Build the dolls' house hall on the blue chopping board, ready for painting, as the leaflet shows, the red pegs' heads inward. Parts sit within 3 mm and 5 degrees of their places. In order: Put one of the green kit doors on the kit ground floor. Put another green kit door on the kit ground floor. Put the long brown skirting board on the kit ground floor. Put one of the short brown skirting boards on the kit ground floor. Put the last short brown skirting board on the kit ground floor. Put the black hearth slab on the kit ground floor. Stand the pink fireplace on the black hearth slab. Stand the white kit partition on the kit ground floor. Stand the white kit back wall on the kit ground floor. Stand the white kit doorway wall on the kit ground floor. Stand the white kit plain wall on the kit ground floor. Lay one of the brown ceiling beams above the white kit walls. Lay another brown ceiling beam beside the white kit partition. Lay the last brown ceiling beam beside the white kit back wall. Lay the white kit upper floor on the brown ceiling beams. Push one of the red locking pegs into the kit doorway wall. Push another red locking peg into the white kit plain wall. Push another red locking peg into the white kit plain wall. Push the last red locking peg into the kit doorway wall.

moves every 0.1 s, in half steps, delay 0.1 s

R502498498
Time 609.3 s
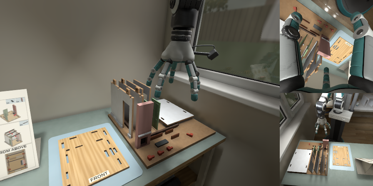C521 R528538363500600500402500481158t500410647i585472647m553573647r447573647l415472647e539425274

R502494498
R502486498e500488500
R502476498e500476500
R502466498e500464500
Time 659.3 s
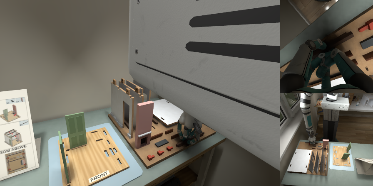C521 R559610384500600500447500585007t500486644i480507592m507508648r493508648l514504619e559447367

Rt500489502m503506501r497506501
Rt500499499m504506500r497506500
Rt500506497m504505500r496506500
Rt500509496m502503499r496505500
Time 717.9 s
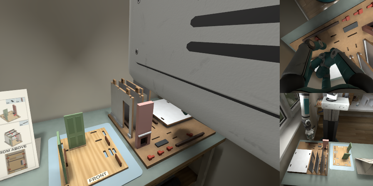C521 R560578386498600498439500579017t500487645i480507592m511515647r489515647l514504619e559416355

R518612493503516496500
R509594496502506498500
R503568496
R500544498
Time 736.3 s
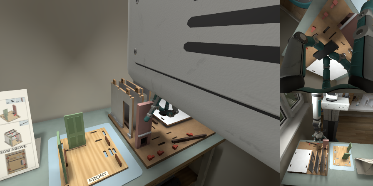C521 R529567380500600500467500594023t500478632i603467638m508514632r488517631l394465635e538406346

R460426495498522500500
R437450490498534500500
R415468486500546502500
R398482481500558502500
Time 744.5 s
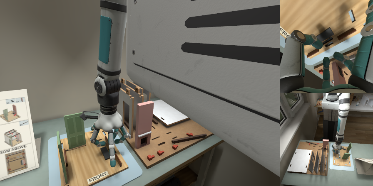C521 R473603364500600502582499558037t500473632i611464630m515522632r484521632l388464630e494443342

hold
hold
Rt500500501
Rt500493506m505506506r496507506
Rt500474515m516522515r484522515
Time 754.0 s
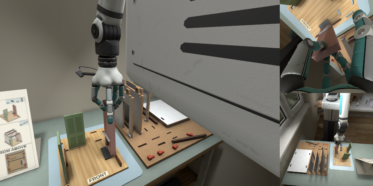C521 R472561364500600500585500553015t500483646i589471645m508512645r492512646l411471645e506407330

R502506498
R504504499
R504502499
R504502499m501480490r500477488
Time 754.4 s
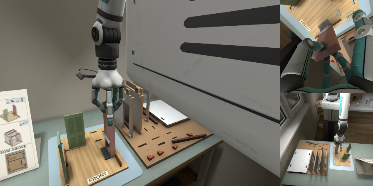C521 R472563364500600500585500553015t500483646i589471645m508512645r492512646l411471645e506409331

R502502498
R502496498
hold
hold
Rt500527481m502480490r499477488
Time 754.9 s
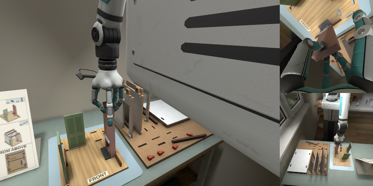C521 R472562364500600500585500553015t500483646i589471645m508512645r492512646l411471645e506409331

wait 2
R502494498
R502492498m503480491r498477488
R504494499
R506496499
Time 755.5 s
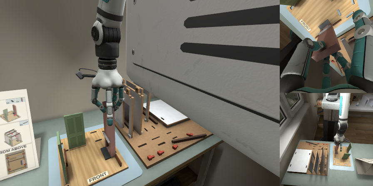C521 R472562364500600500585500553015t500483646i589471645m508512645r492512646l411471645e506409330

hold
hold
hold
Rm504480491r497477489
R502498502
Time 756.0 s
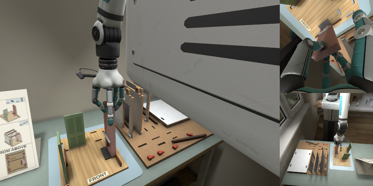C521 R473562364500600500585500553015t500482646i589471645m508512646r492512646l411471645e506408330

hold
R504498501
R504500499
R502502498
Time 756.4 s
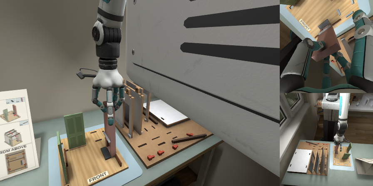C521 R473562365500600500585500553015t500482646i589471645m508512646r492512646l411471645e506409331

R502502498m505480492r496477489
R502502498
R502502498
R502502500
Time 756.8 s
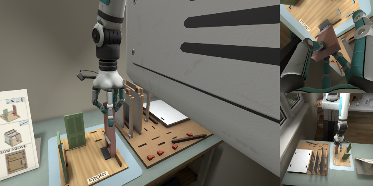C521 R473564365500600500585500553015t500482646i589471645m509512646r491512646l411471645e505410331

R502504500
R504504499
R504502499
hold
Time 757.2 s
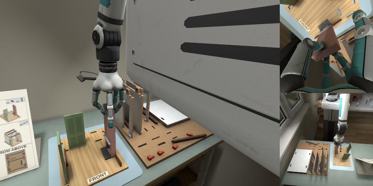C521 R473564365500600500585500553015t500482646i589471645m509512646r491512646l411471645e505411332

Rt500528480m506480491r496477489
hold
hold
R502496498
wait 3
R502500500t500518489m501489495r500487494
Rt500503498m501498499r499498499
R502500498t500499500m501500500r499500500
Rm501500500r499500500
Rt500500499m501500500r499500500
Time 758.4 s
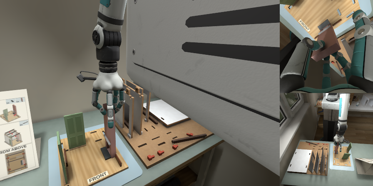C521 R473565365500600500585500553018t500480647i589471645m509513646r491513646l411471645e505411332

Rm501501500r499501500
Rt500497500m503503500r497503500
Rt500494500i511496494m506507500r494508500l489497494
Rt500494500i516495491r494507500l484495491
Rt500498500i518494488m503504501r497504500l484495490
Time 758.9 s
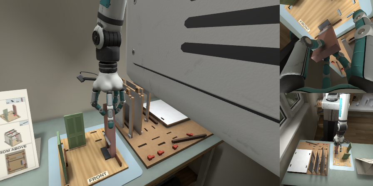C521 R473565365500600500585500553030t500475647i595469642m513518646r487518646l406469642e505411332

Rl487496490
Ri508497493l491497493
Rt500501500l494498495
Ri503499497l497499497
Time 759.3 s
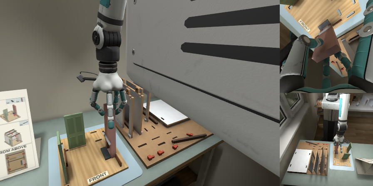C521 R473565365500600500585500553035t500474647i609465632m515520647r485520646l391464632e505411332

hold
Ri501500499
Ri501500499l498499498
Rl498499498
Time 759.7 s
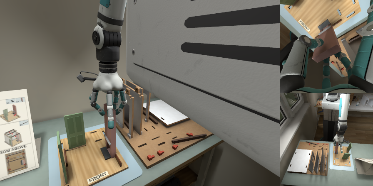C521 R473565365500600500585500553034t500475646i612464630m515520647r485520646l392465633e505411332

hold
Rl496499496
hold
Rl497499498
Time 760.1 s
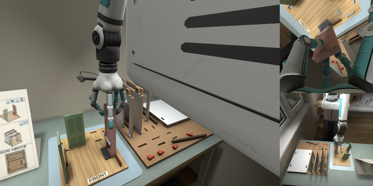C521 R473565365500600500585500553034t500475646i613464629m515520647r485520646l392465633e505411332

hold
Rl496499496
hold
hold
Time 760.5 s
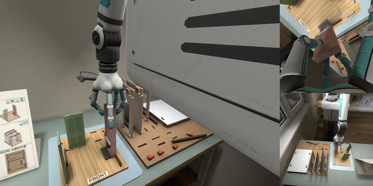C521 R473565365500600500585500553034t500475646i613464629m515520647r485520646l389464631e505411332

hold
hold
hold
R504480501
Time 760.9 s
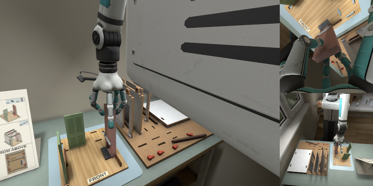C521 R473565365500600500585500553034t500475646i613464629m515520647r485520646l387463629e505411332

R504462503500498500500
R503450515500486500500
R504448533500468500500
R503456558500448500500
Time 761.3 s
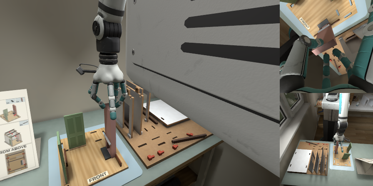C521 R473557367500600500580500560034t500475646i613464629m515520647r485520646l387463629e508406330

R502468574500434500500
R503478584500424500500
R504484588500418500500
R506490589500416500500
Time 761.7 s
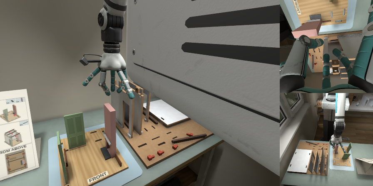C521 R473551384500600500540500591034t500475646i613464629m515520647r485520646l387464629e512407333

R508492587502416500500
R513494584502416500500
R517494583502416500500
R522494579502418500500
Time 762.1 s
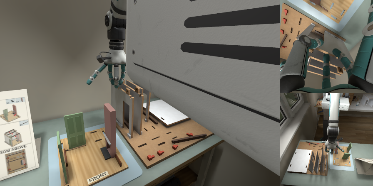C521 R474549403500600500478500598034t500475646i613464629m515520647r485520646l387464629e514413341

R526494576502418500500
R531496571500416500500
R538496568500416500500
R543494565502416500500
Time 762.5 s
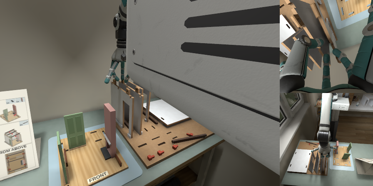C521 R480549419500600499425500566034t500475646i613464629m515520647r485520646l387464629e517421349

R547494562502416500500
R552496561502416500500
R552498557502416500500
R553502555502418500500
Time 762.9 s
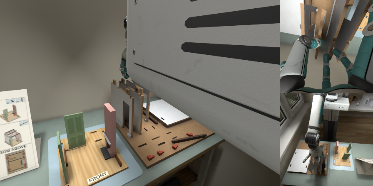C521 R490548434499600500400499509034t500475646i613464629m515520647r485520646l387464629e523427355

R551508552500422500500
R542518545500434498500
R532526535502450498500
R521532518502470500500
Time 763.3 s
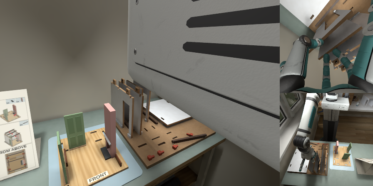C521 R499551444500600499410500456034t500475646i613464629m515520647r485520646l387464629e527436360

R509532506502486500500
R502518500
R500506498
hold
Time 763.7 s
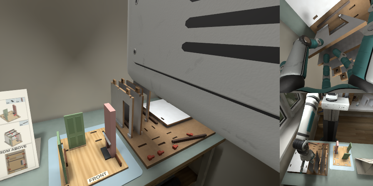C521 R501557446500600500415500448034t500475646i613464629m515520647r485520646l387464629e528442362

hold
R502506498t500501500m499498500r501499500
R500518498t500505500m497496500r503496500
R500524498m497496500
R500520498t500501500m499499500r500499500
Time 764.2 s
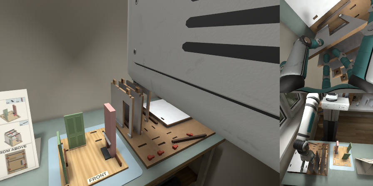C521 R501559446500600500415500448031t500477647i613464629m514519647r486519646l387464629e528444363

R501510496t500505498i498500502m496495498r503496498l502500502
R501502496t500501500i501500500m499499500r501499500l500499500
Rt500502499i500500501m498498499r501498499l500500501
Rt500506497i496501503m496495497r503495498l504502503
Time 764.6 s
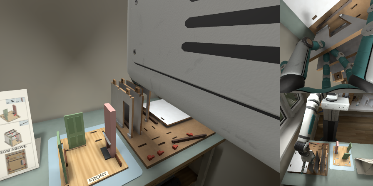C521 R501562446500600500415500448021t500482646i612463629m511515646r489516646l388463630e528446363

Rt500500501i499500500m499499500r500500501l500501500
Rt500501502i502499498m499498501r501499501
R502498498t500501502m499499502r501499502
Rt500504501m498497501r502497501l496498496
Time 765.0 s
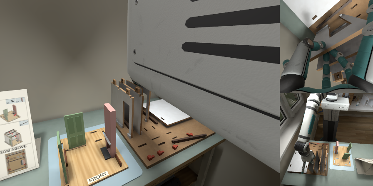C521 R501562446500600500415500448018t500483647i612463629m509513646r490514646l391465633e528446363

Rt500505500m497496500r503496500
Rt500505500m497495500r504495500
Rt500506500m497495500r504495500
Rt500500499m500499499r504495499
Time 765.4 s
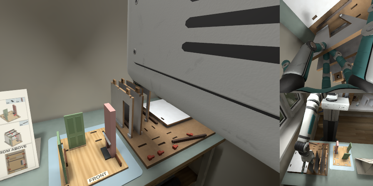C521 R501562446500600500415500448009t500488648i613463629m507510648r492510648l390464632e528446363

Rt500510493i497501502m494491493r506492494l499500499
Rt500520486i494502505m488484487r510486488l501501501
Rt500527480i494502505m485480483r513481483l504502504
Rt500526481i494502505r513482484l506502505
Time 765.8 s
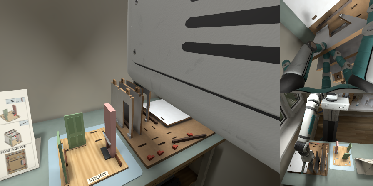C521 R501562446500600500415500448005t500489646i609464632m506508646r494508647l392465634e528446363

Ri494502505l506502504
Rt500525482i494502505l505501504
Ri494502504l504501503
Ri494502504l505502503
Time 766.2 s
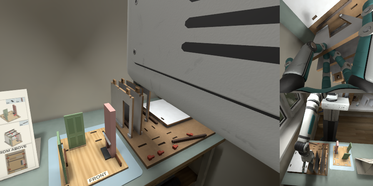C521 R501562446500600500415500448005t500489646i603466637m506508646r494508646l398467638e528446363

Ri494502504l502501502
R502488498i493502504l501500501
R502474498i493502504l502501501
R502452498i495502503l501500500
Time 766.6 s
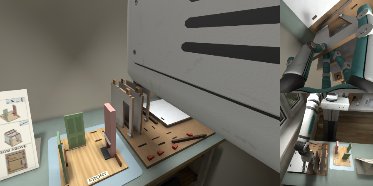C521 R501561446500600500415500448005t500489646i595469642m506508646r494508646l401468640e528444363

R500428498i496502502l499499499
R500404498
R502384498
R503372496
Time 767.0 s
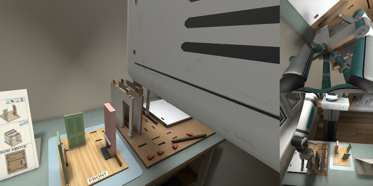C521 R501547446500600501415500448005t500489646i590471645m506508646r494508646l405469643e529436360

R503366496
R498366489498504500500
R494368480498510500500
R488382465500516500500
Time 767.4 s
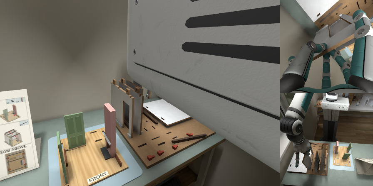C521 R501519446500600500414500449005t500489646i589471645m506508646r494508646l404468642e531420354

R483404448500524500500
R474432430498532500500
R467458414498540502500
R458480400500550502500
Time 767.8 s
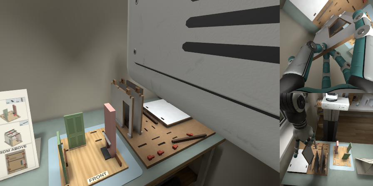C521 R497499435500600500406500465005t500489646i589471645m506508646r494508646l404468642e531405343

R448492388500558500500m487480484r512481484
R434498386498564500500
R423500390498568500500
R415504399498570500500
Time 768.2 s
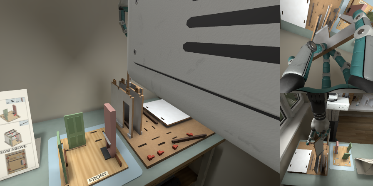C521 R485496412500600501400500506005t500489646i589471645m506508646r494508646l404468642e529393329

R408504405498572502500
R404508413498572502500
R406516417500570502500
R414532429500562502500
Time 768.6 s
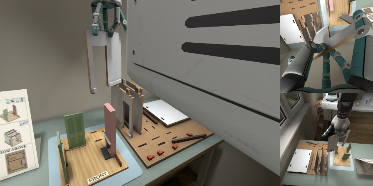C521 R464498391500600500417500556005t500489646i589471645m506508646r494508646l404468642e523390320

R431546442500548502500
R454560461500534500500
R475568479500520500500
R492564490500510502500
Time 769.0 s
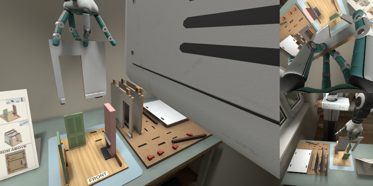C521 R448510377501600501445500584005t500489646i589471645m506508646r494508646l403468642e512396319

R501548496
R504526499
R504508499
hold
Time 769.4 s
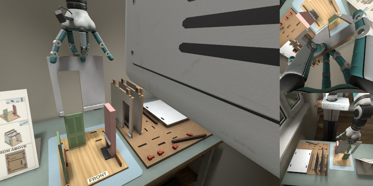C521 R447520377500600500448500585005t500489646i589471645m506508646r494508646l403468642e510398321

hold
Rt501525482m488480484
hold
hold
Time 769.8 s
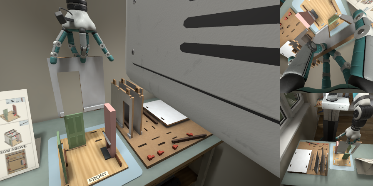C521 R447520377500600500448500585005t500489646i589471645m506508646r494508646l403468642e510398321

R504496499
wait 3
R500498498
R499500496
R499502496
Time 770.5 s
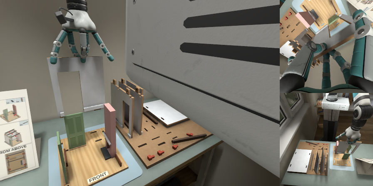C521 R447520377500600500448500585005t500489646i589471645m506508646r494508646l403468642e510398321

R500504498
R502504498
R504504499
R504502499
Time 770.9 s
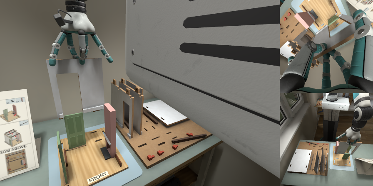C521 R446522376500600500448500585005t500489646i589471645m506508646r494508646l403468642e509399321

hold
hold
hold
R502508498
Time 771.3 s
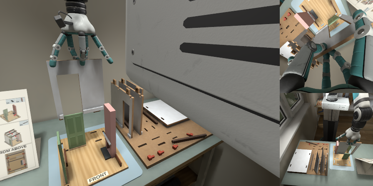C521 R446522376500600500448500585005t500489646i589471645m506508646r494508646l403468642e509399321

R502522498
R502538498
R504550499
R504560499t501525483m489479484
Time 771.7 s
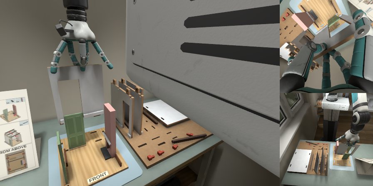C521 R446529376500600500448500585005t500489646i589471645m506508646r494508646l403468642e507402323

R504566499
R502566500
R502566500t501525482
R502562498
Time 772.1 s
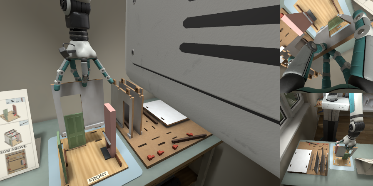C521 R446544376500600500448500585005t500489646i589471645m506508646r494508646l403468642e502409327

R504556499
R504542499
R502526498
R502510498
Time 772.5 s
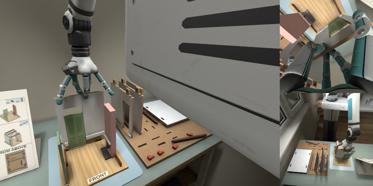C521 R446556376500600500448500585005t500489646i589471645m506508646r494508646l403468642e498417330

hold
hold
Rt501525482r511480484
Rt501525482
R504498501496502501500t501525482
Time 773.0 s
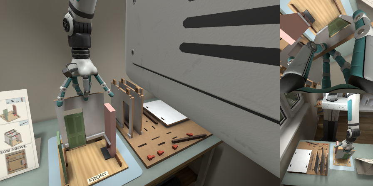C521 R446557376500600500448500585005t500489646i589471645m506508646r494508646l403468642e498418331

R506500503t501525482
R506500503498502502500t501525482
Rt501525482
Rt501525481
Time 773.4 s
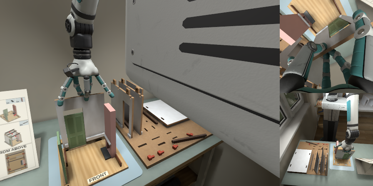C521 R447557377499600498449501586005t500489646i589471645m506508646r494508646l403468642e498418332

Rt501525482
R502496498t501525482
Rt502525482
R505496497t502525482
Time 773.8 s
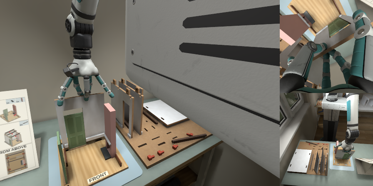C521 R447557377499600498449501586005t500489646i589471645m506508646r494508646l403468642e498418332

R505500497t502525482
R502506498t502525482
R502510498t502525482
R502508498t502525482
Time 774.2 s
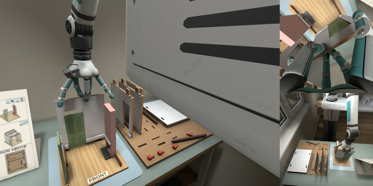C521 R447559376499600498449501586005t500489646i589471645m506508646r494508646l403468642e498419332

R504504499t502525482
R504502499t502525482
R504502499t502525482
R502502498t502525482
